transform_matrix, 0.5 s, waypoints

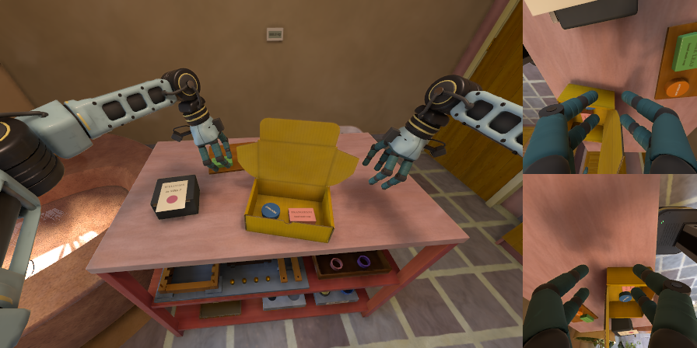R 596 -222 155, 0 31 -95, -100 0 0, 58, tips 19 -36 131, 19 38 132, -19 38 132, -19 -38 132. L 577 207 153, 3 -31 -95, 98 18 -3, 30, tips 18 23 130, 19 -23 130, -19 -23 130, -19 22 130. Base. Head 10 41. Camera 138 15 510, 74 13 -66, 17 -99 0
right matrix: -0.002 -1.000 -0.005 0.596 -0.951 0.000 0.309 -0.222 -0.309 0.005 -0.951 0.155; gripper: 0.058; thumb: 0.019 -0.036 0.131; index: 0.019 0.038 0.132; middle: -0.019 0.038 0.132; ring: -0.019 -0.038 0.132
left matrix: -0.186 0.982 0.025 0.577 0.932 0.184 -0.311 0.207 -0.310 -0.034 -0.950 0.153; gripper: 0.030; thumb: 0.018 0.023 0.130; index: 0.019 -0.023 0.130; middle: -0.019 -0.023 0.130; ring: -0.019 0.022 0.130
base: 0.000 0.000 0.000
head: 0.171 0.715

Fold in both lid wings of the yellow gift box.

right matrix: -0.002 -1.000 -0.001 0.604 -0.949 0.001 0.314 -0.207 -0.314 0.001 -0.949 0.153; gripper: 0.035; thumb: 0.019 -0.025 0.130; index: 0.019 0.025 0.131; middle: -0.019 0.025 0.131; ring: -0.019 -0.025 0.131
left matrix: -0.002 1.000 0.000 0.605 0.949 0.002 -0.316 0.207 -0.316 -0.001 -0.949 0.153; gripper: 0.036; thumb: 0.018 0.026 0.131; index: 0.019 -0.026 0.132; middle: -0.019 -0.026 0.131; ring: -0.019 0.026 0.131
base: 0.000 0.000 0.001
